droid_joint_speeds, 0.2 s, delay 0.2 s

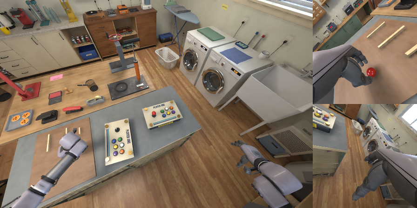R joints -30 65 126 28 -50 44, 399 -420 194, 0 0 -100, 100 0 0, 96, tips 15 -12 123, 26 105 124, 5 106 125, -16 106 122, -40 102 103. L joints -24 46 99 15 -95 130, 236 607 66, 1 0 -100, 50 -87 1, 42, tips 15 -18 124, 23 -75 126, 5 -75 125, -11 -40 66, -27 -38 59. Torso joints 775. Base. Head 11 57. Camera 228 14 855, 53 11 -84, 20 -98 0

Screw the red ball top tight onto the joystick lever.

[-0.01, 0.01, 0.00, 0.00, 0.01, 0.01, 0.00, 0.000, 0.000, 0.000, 0.000, 0.000, 0.000, 0.000, 0.000, 0.000, 0.000, 0.000, 0.000, 0.000, 0.000, 0.000, 0.13, -0.21, -0.23, -0.21, 0.11, -0.15, 0.56, 0.000, 0.000, 0.000, 0.000, 0.000, 0.000, 0.000, 0.000, 0.000, 0.000, 0.000, 0.000, 0.000, 0.000, 0.000, 0.000, 0.000, 0.000, 0.00, 0.00, 0.00]
